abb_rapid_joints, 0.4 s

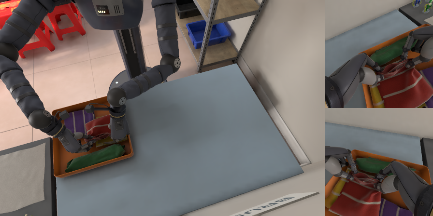R joints 72 34 -91 69 101 -41 24, 626 -103 50, -32 47 -82, 94 25 -22, 2, tips 14 34 126, 25 50 126, 7 51 126, -10 43 56, -22 42 51. L joints 43 8 -46 83 22 -82 69, 599 -11 46, -12 -37 -92, -94 -25 23, 1, tips 14 -34 125, 24 -49 125, 8 -52 127, -10 -43 56, -22 -41 51. Torso joints 678. Base. Camera 878 229 847, -45 -2 -89, 2 100 -3
T_ROB_R: MoveAbsJ [72.3,34.4,-90.9,69.5,100.7,-41.4,24.2], vmax, fine, tool0;
T_ROB_R: g_MoveTo 1.7;
T_ROB_R: Set_thumb [14.2,33.9,125.5];
T_ROB_R: Set_index [25.3,49.8,125.6];
T_ROB_R: Set_middle [6.8,51.2,125.5];
T_ROB_R: Set_ring [-10.0,43.0,55.8];
T_ROB_R: Set_little [-21.9,42.0,50.8];
T_ROB_L: MoveAbsJ [42.8,8.0,-46.0,82.6,22.0,-81.7,68.6], vmax, fine, tool0;
T_ROB_L: g_MoveTo 0.6;
T_ROB_L: Set_thumb [14.3,-34.5,125.4];
T_ROB_L: Set_index [24.4,-48.6,125.2];
T_ROB_L: Set_middle [7.9,-51.5,126.5];
T_ROB_L: Set_ring [-10.3,-43.0,55.8];
T_ROB_L: Set_little [-21.8,-41.4,51.1];
Set_torso [678.0];
Set_base [0.0,0.0,0.0];

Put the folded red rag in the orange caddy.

T_ROB_R: MoveAbsJ [72.3,34.3,-90.9,69.5,100.7,-41.4,24.2], vmax, fine, tool0;
T_ROB_R: g_MoveTo 12.6;
T_ROB_R: Set_thumb [15.2,30.6,124.4];
T_ROB_R: Set_index [25.0,63.3,126.6];
T_ROB_R: Set_middle [6.7,63.7,125.3];
T_ROB_R: Set_ring [-10.0,40.2,63.9];
T_ROB_R: Set_little [-21.1,39.5,57.2];
T_ROB_L: MoveAbsJ [42.8,8.1,-46.0,82.7,22.0,-81.8,68.6], vmax, fine, tool0;
T_ROB_L: g_MoveTo 12.4;
T_ROB_L: Set_thumb [15.0,-30.4,124.4];
T_ROB_L: Set_index [24.0,-61.3,125.7];
T_ROB_L: Set_middle [6.6,-63.4,125.2];
T_ROB_L: Set_ring [-10.3,-40.8,63.3];
T_ROB_L: Set_little [-20.8,-39.3,57.8];
